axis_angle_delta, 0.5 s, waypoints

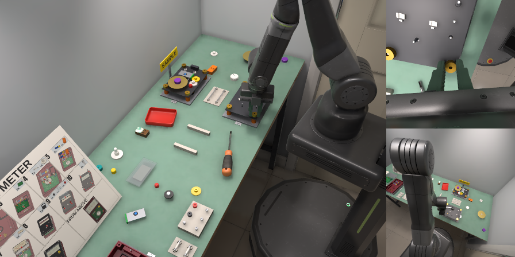R 325 71 55, 0 0 -100, -89 -46 0, 18. Base. Camera -84 889 947, 45 -51 -73, -79 -61 -5

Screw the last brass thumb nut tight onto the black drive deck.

position: 0.0 0.1 0.0; rotation: 0.00 0.00 -1.00 62.5; gripper: 1.2
base: 0.0 0.0 0.0
